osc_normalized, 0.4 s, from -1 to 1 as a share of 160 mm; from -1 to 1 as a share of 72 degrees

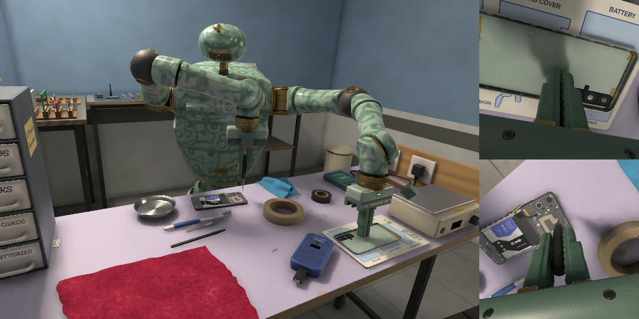R 481 60 105, 1 -1 -100, 0 100 -1, 11. L 695 342 23, 8 1 -100, 39 -92 2, 2. Base. Camera 1282 -34 419, -94 9 -34, 8 100 5

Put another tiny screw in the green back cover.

[-0.025, -0.006, -0.026, 0.005, -0.005, -0.673, 1.00, 0.000, 0.000, 0.000, 0.000, 0.000, 0.000, 0.90, 0.000, 0.000, 0.000]
